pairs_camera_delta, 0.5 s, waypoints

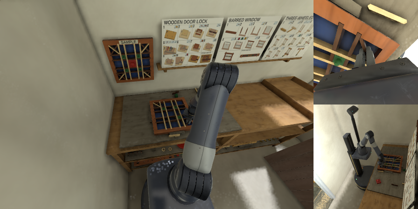R 256 142 846, 1 66 75, 81 44 -39, 7. Base. Head -8 48. Camera 769, 0 -67 -74

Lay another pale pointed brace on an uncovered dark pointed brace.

position x=+1 y=-4 z=-5 grip=+13 | base forward=+0 left=+0 turn_left=+0.0
